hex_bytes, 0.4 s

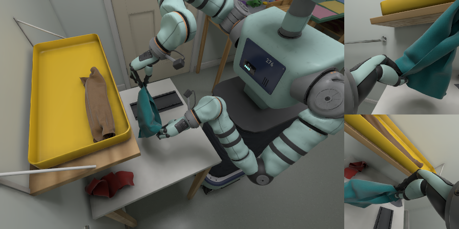R -85 387 408, -7 100 -2, -99 -7 -9, 0, tips 11 31 106, 18 42 105, 3 45 106. L -32 530 316, -65 72 24, 53 20 83, 0, tips 11 -32 105, 19 -40 105, 4 -41 106. Base. Camera 709, 2 80 59, 100 -3 0

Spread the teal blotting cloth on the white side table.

78D7CC83180083B507FFF8008008008008008008008008007FB7B57067236E6971FFF800800800800800800800800800800800800
